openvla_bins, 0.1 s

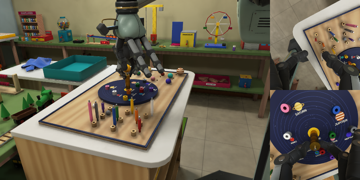R -37 -73 1015, 7 90 43, 72 -35 60, 16, tips 0 -18 144, 23 87 141, 0 16 146, -23 87 141. L -15 -66 609, 3 91 40, -65 -29 70, 30, tips 0 25 145, 23 -101 131, 0 -23 147, -23 -101 131. Base. Camera 435, -3 -92 -40

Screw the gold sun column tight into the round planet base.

128 128 128 129 168 145 3 128 128 128 128 128 128 128 128 128 128 128 128 128 128 128 128 128 128 62 128 128 128 128 128 128 128 128 128 128 128 128 128 128 128
